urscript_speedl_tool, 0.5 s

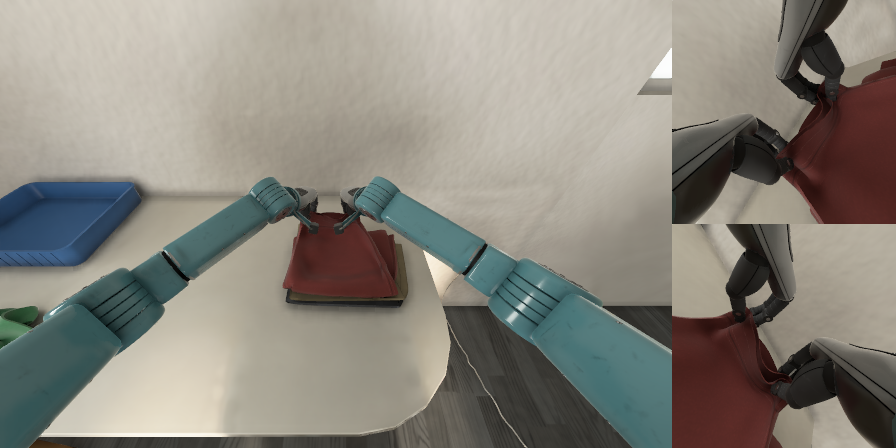R 44 451 528, 7 96 27, -34 -23 91, 0, tips 19 45 123, 23 59 126, 4 52 124. L -79 451 527, -4 96 27, -34 24 -91, 0, tips 16 -49 121, 23 -60 126, 3 -58 125. Base. Head 0 42. Camera 559, 0 67 74, 100 0 0

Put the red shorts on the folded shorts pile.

speedl(in_tool([0.002, 0.005, 0.058, 0.00, 0.00, 0.00]), a=5) # right
rq_move(255) # right
set_thumb([0.000, 0.000, 0.000]) # right
set_index([0.000, 0.000, 0.000]) # right
set_middle([0.000, 0.000, 0.000]) # right
speedl(in_tool([0.000, -0.005, 0.059, 0.00, 0.00, 0.00]), a=5) # left
rq_move(253) # left
set_thumb([0.000, 0.000, 0.000]) # left
set_index([0.000, 0.000, 0.000]) # left
set_middle([0.000, 0.000, 0.000]) # left
set_base([0.000, 0.000, 0.000])
set_head([0.00, 0.00])
